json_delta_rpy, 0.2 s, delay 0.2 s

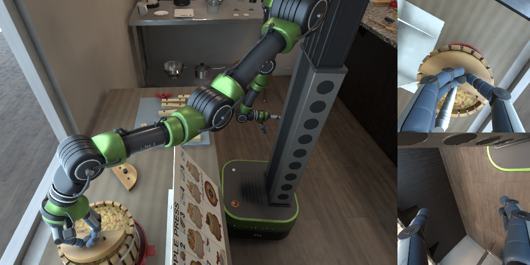R -73 -235 588, -75 -13 -64, 65 -7 -75, 126, tips 0 -75 146, 12 74 147, -12 74 147. L 602 744 1011, -12 13 -98, 87 49 -4, 4, tips 0 11 144, 12 -7 145, -12 -13 147. Base. Camera 309 999 1604, 6 -74 -67, -100 -7 0

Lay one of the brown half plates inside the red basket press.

{"left": {"position": {"x": -0.2, "y": -0.1, "z": -2.8}, "rotation": {"roll": -1.4, "pitch": -0.3, "yaw": 0.1}, "grip": 0.00}}
